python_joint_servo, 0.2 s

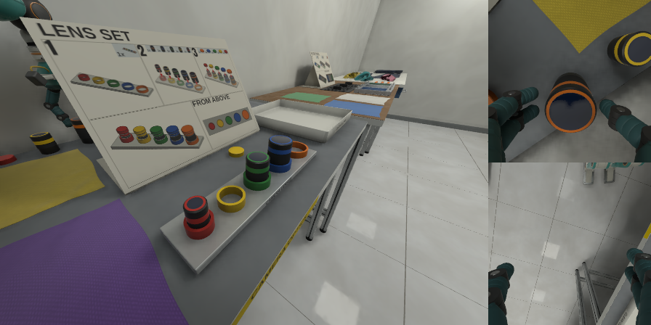R joints 82 82 -38 115 104 -108 -35, 412 -295 255, 1 0 -100, 0 100 0, 126, tips 0 -75 146, 12 74 147, -12 74 147. L joints 74 87 -76 58 -73 74 104, 473 623 61, 0 0 -100, -47 88 -1, 70, tips 0 44 145, 12 -44 147, -12 -44 147. Torso joints 449. Base. Head 20 32. Camera 190 31 212, 80 29 -53, 34 -94 0
right.servo_j([1.423, 1.439, -0.666, 2.005, 1.813, -1.877, -0.608])
right.gripper.move(0.126)
right.move_thumb(0.000, -0.075, 0.146)
right.move_index(0.012, 0.074, 0.147)
right.move_middle(-0.012, 0.074, 0.147)
left.servo_j([1.288, 1.526, -1.324, 1.015, -1.277, 1.290, 1.817])
left.gripper.move(0.070)
left.move_thumb(0.000, 0.044, 0.145)
left.move_index(0.012, -0.044, 0.147)
left.move_middle(-0.012, -0.044, 0.147)
torso.move(0.449)
base.move(0.000, 0.000, 0.000)
head.move(0.348, 0.559)

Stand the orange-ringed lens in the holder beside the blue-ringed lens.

left.gripper.move(0.062)
left.move_thumb(0.000, 0.040, 0.145)
left.move_index(0.012, -0.039, 0.147)
left.move_middle(-0.012, -0.039, 0.147)
head.move(0.346, 0.558)
